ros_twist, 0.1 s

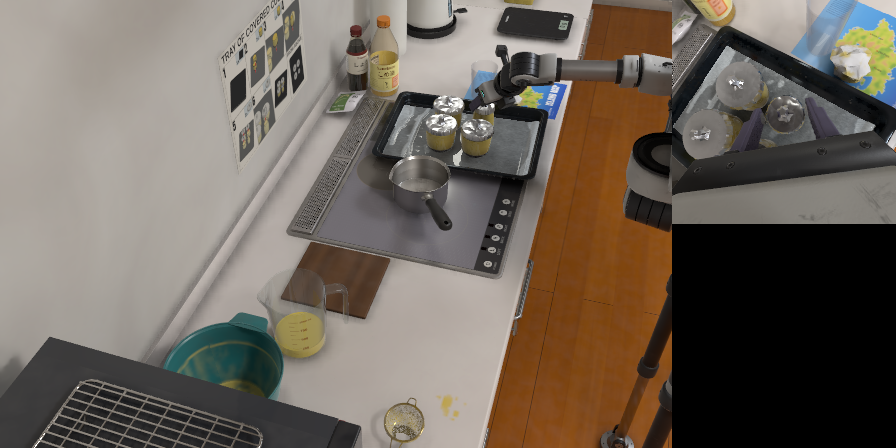R 651 -436 99, 44 -45 -77, -71 -70 0, 58. Base. Camera 386 1210 1196, 29 -68 -67, -94 -35 -6

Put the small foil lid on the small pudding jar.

twist: {linear: {x: 0.000, y: 0.000, z: 0.000}, angular: {x: 0.00, y: 0.00, z: 0.00}}
gripper: {position: 0.063}
cmd_vel: {linear: {x: 0.000, y: 0.000}, angular: {z: 0.00}}
